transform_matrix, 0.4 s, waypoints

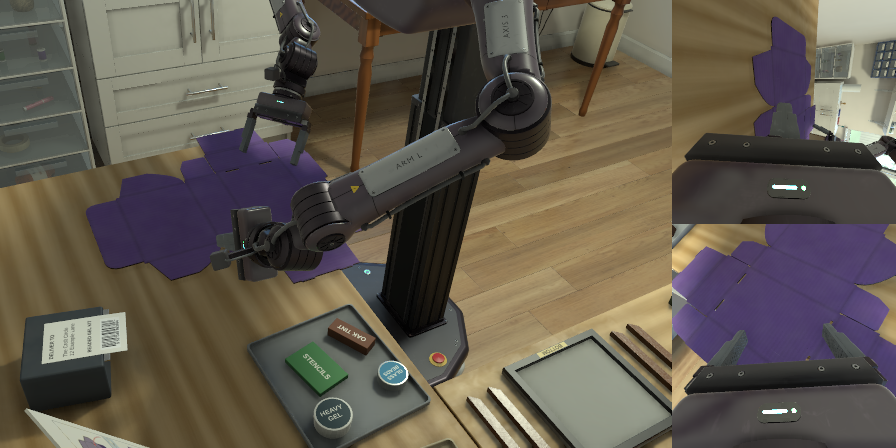R 306 -68 858, 53 46 -71, 62 -78 -5, 110. L 510 211 903, 20 -83 -52, -12 -55 83, 0. Base. Camera 788 1008 1623, -41 -66 -63, -88 48 7
right matrix: 0.579 0.622 0.527 0.306 0.417 -0.782 0.464 -0.068 0.701 -0.049 -0.712 0.858; gripper: 0.110
left matrix: 0.972 -0.115 0.204 0.510 0.110 -0.548 -0.829 0.211 0.207 0.829 -0.520 0.903; gripper: 0.000
base: 0.000 0.000 0.000

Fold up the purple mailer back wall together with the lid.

right matrix: 0.431 0.707 0.562 0.303 0.426 -0.708 0.564 0.000 0.796 -0.004 -0.606 0.841
left matrix: 0.967 -0.131 0.219 0.522 0.126 -0.501 -0.856 0.208 0.222 0.856 -0.468 0.906; gripper: 0.001
base: 0.000 0.000 -0.001
